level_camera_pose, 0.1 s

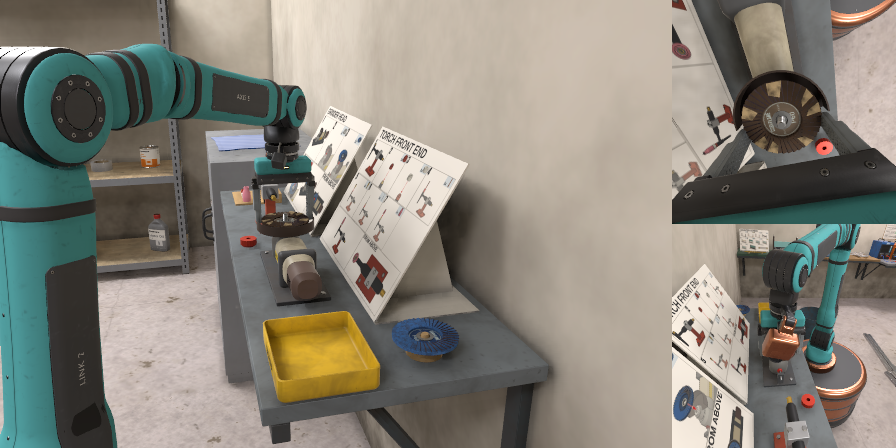R -109 343 1093, 0 100 0, -97 0 -24, 97. Camera 445, 0 31 95, 100 0 0
R473586523500600500403500476097

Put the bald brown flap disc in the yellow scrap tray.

R473584523500600500403500476087
